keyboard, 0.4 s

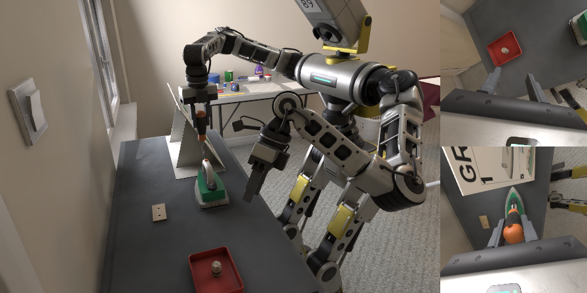R -77 329 875, 0 100 -1, 93 0 38, 33. L 56 381 548, -37 91 -18, 36 32 88, 54. Base. Camera 574, -2 43 90, 100 4 0

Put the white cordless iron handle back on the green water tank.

R> d1 w1 e17 x32
